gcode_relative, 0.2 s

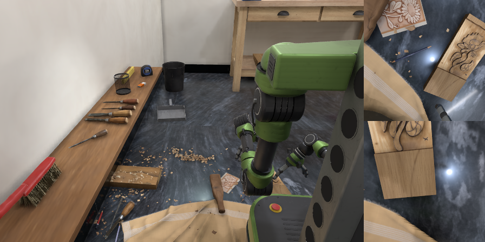R 484 -26 144, 7 2 -100, 24 -97 0, 126, tips 0 -86 139, 12 85 140, -12 85 140. L 538 183 245, 6 -3 -100, 59 -81 6, 126, tips 0 86 139, 12 -85 140, -12 -85 140. Camera -628 422 1090, 87 10 -49, 10 -99 -2

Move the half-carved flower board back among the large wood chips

T1 G91 G1 X-0.4 Y-9.0 Z5.0 A0.0 B-0.5 C0.0 S126.1
T2 G91 G1 X8.6 Y-36.5 Z-27.9 A1.2 B1.1 C-5.4 S126.1
